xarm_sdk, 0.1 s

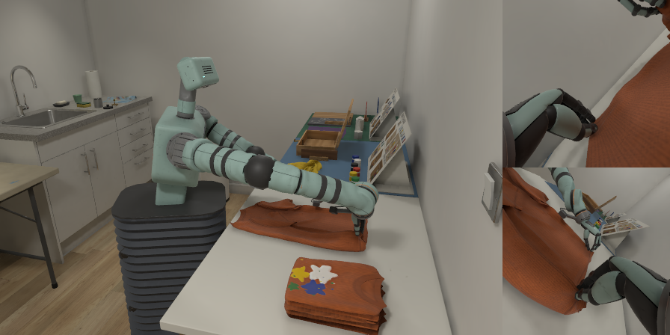R 605 -382 70, 3 8 -100, 44 89 9, 0, tips 13 34 105, 18 41 105, 2 39 106. L 698 -161 16, 54 -35 -77, -65 41 -64, 2, tips 13 -33 104, 17 -47 106, 3 -47 105. Base. Camera 197 -1399 690, 7 93 -35, 100 -9 -3
right.set_servo_cartesian([605.2, -382.3, 69.9, 175.1, -0.3, 153.6])
right.set_gripper_position(0)
right.move_thumb(12.5, 33.7, 105.1)
right.move_index(18.0, 41.0, 105.2)
right.move_middle(2.4, 38.5, 105.5)
left.set_servo_cartesian([698.2, -161.1, 16.4, -140.0, -0.1, -122.4])
left.set_gripper_position(16)
left.move_thumb(12.9, -32.5, 104.2)
left.move_index(17.3, -46.7, 105.5)
left.move_middle(3.4, -46.7, 104.9)
base.move(0.0, 0.0, 0.0)

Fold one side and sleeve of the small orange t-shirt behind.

right.set_servo_cartesian([614.5, -369.1, 61.9, 183.2, -0.5, 153.6])
right.move_thumb(16.7, 65.8, 88.1)
right.move_index(14.8, 20.8, 94.5)
right.move_middle(5.0, 28.2, 99.4)
left.set_servo_cartesian([698.4, -159.7, 13.4, -140.2, 0.0, -122.3])
left.set_gripper_position(141)
left.move_thumb(11.0, -20.7, 107.2)
left.move_index(17.2, -45.8, 104.9)
left.move_middle(3.4, -46.7, 104.8)
